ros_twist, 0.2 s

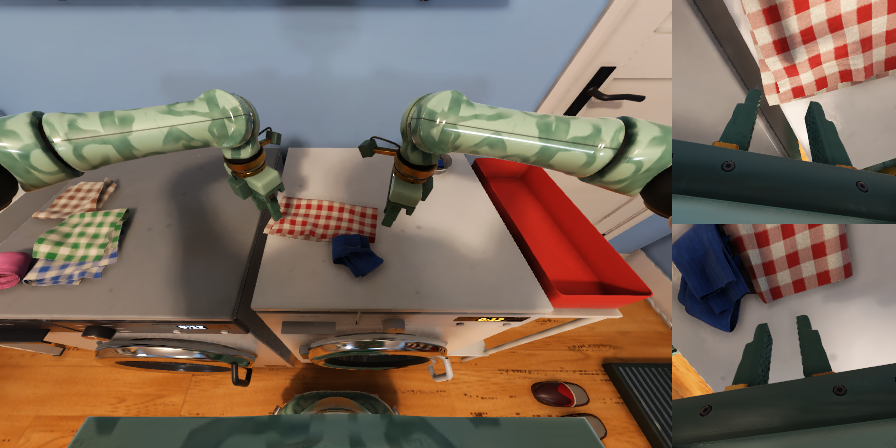R 485 -113 929, 3 12 -99, 97 -25 0, 25. L 513 154 915, 1 -6 -100, -62 -79 4, 43. Base. Head 0 52. Camera 171 0 1297, 62 0 -79, 0 -100 0

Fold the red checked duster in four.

right_twist: {linear: {x: 0.012, y: -0.039, z: 0.027}, angular: {x: 0.00, y: 0.00, z: 0.00}}
right_gripper: {position: 0.025}
left_twist: {linear: {x: 0.019, y: 0.040, z: 0.030}, angular: {x: -0.08, y: -0.07, z: -0.70}}
left_gripper: {position: 0.043}
cmd_vel: {linear: {x: 0.000, y: 0.000}, angular: {z: 0.00}}
head: {pan: 0.00, tilt: 0.00}
